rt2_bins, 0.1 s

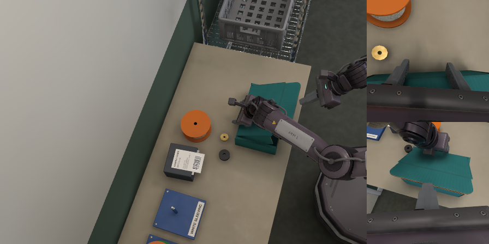R 460 56 235, 59 31 -74, 47 -88 0, 0. L 677 112 68, 46 -14 -87, 5 -98 18, 70. Base. Camera 424 691 1441, 29 -30 -91, -88 -45 -14

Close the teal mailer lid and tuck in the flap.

0 129 128 127 128 128 129 255 128 128 128 128 128 128 92 128 128 128
